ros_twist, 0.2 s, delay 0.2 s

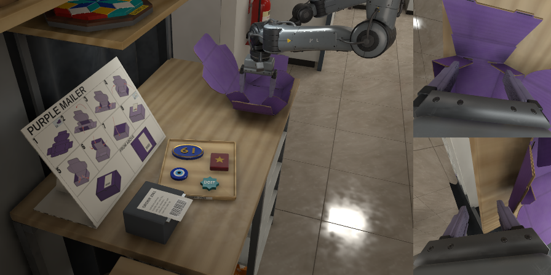R 411 -187 71, 41 41 -81, -20 91 36, 60. L 359 174 95, 0 0 -100, 99 12 0, 93. Base. Camera 16 1374 771, 33 -74 -58, -91 -41 1

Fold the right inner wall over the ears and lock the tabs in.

right_twist: {linear: {x: 0.000, y: -0.002, z: -0.004}, angular: {x: 0.00, y: 0.00, z: 0.00}}
right_gripper: {position: 0.060}
left_twist: {linear: {x: -0.009, y: -0.003, z: -0.007}, angular: {x: 0.01, y: 0.03, z: 0.01}}
left_gripper: {position: 0.084}
cmd_vel: {linear: {x: 0.000, y: 0.000}, angular: {z: 0.00}}
